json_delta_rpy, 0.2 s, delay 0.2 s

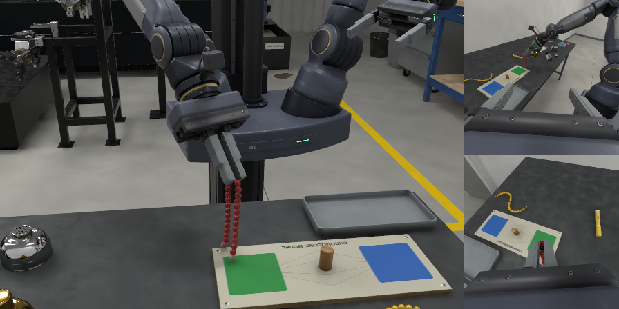R 579 -268 157, 67 17 -72, 25 -97 0, 9. L 348 116 292, 25 -90 -36, -96 -28 3, 110. Camera 1154 -466 474, -86 29 -42, 32 95 0

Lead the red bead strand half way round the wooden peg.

{"right": {"position": {"x": 15.6, "y": 6.0, "z": -3.8}, "rotation": {"roll": 0.3, "pitch": -0.3, "yaw": 0.4}, "grip": 0.00}, "left": {"position": {"x": -0.3, "y": 0.0, "z": 0.1}}}
